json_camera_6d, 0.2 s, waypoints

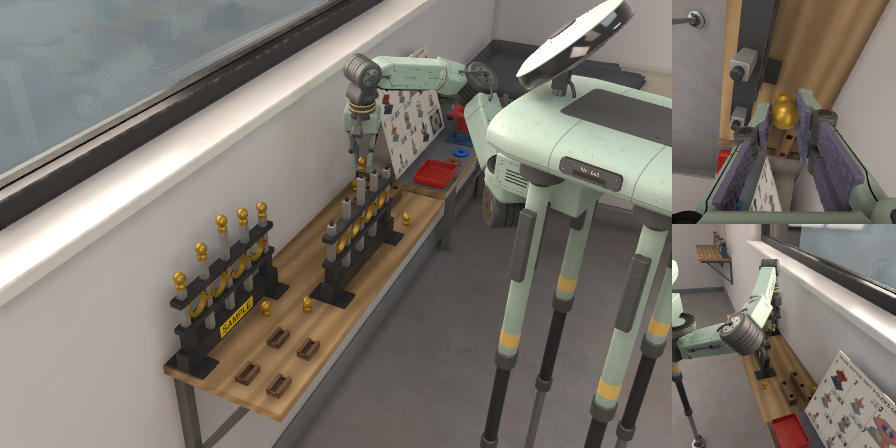R 67 -167 1801, 2 76 65, -98 -12 17, 22. Base. Camera 1096, 0 -84 -55
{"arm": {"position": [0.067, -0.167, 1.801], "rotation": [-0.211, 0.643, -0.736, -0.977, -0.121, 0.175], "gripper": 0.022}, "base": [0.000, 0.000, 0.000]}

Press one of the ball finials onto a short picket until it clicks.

{"arm": {"position": [0.096, -0.184, 1.805], "rotation": [-0.368, 0.616, -0.696, -0.929, -0.207, 0.308], "gripper": 0.000}, "base": [0.000, 0.000, 0.000]}
